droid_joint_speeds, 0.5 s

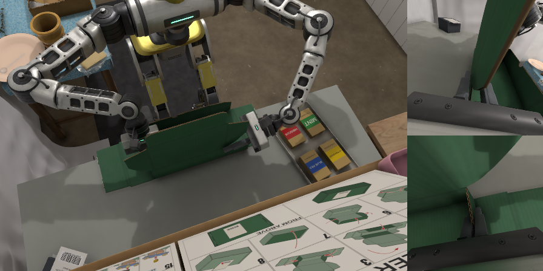R joints 95 66 -100 128 -125 71 72, 459 -246 828, 57 -2 -82, -4 -100 0, 2. L joints 94 33 -113 81 3 44 -101, 503 -13 882, -4 -96 -28, -100 4 -1, 20. Torso joints 267. Base. Camera 859 -235 1821, -39 17 -90, 37 93 1

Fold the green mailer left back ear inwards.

[0.05, -0.01, -0.07, 0.00, 0.00, -0.02, 0.02, 1.00, 0.27, 0.08, -0.25, -0.17, -0.17, 0.30, 0.20, 0.89, 0.002, 0.000, 0.000, 0.000]
